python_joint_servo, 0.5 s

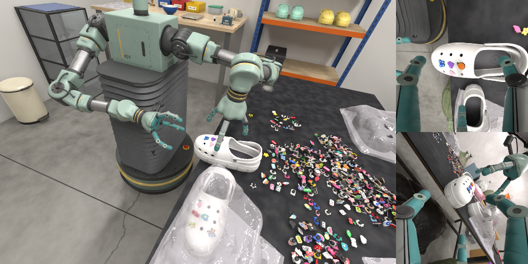R joints 58 2 -100 102 -6 -15 130, 298 311 70, -4 99 -14, 86 11 50, 121, tips 0 -74 147, 50 29 147, -63 37 147. L joints -19 82 36 113 148 -138 14, 307 501 144, -3 -10 -99, -51 86 -7, 142, tips 0 82 147, 71 -41 147, -71 -41 147. Torso joints 167. Camera 847 579 583, -73 -24 -64, -36 93 7
right.servo_j([1.016, 0.033, -1.745, 1.783, -0.099, -0.253, 2.276])
right.gripper.move(0.121)
right.move_thumb(0.000, -0.074, 0.147)
right.move_index(0.050, 0.029, 0.147)
right.move_middle(-0.063, 0.037, 0.147)
left.servo_j([-0.336, 1.439, 0.631, 1.970, 2.590, -2.407, 0.247])
left.gripper.move(0.142)
left.move_thumb(0.000, 0.082, 0.147)
left.move_index(0.071, -0.041, 0.147)
left.move_middle(-0.071, -0.041, 0.147)
torso.move(0.167)

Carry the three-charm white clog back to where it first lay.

right.servo_j([1.018, 0.032, -1.745, 1.785, -0.097, -0.256, 2.278])
right.move_thumb(0.000, -0.075, 0.147)
right.move_index(0.051, 0.029, 0.147)
right.move_middle(-0.063, 0.036, 0.147)
left.servo_j([-0.113, 1.484, 0.349, 2.215, 2.484, -2.330, 0.883])
left.move_index(0.070, -0.040, 0.147)
left.move_middle(-0.072, -0.042, 0.147)
torso.move(0.166)
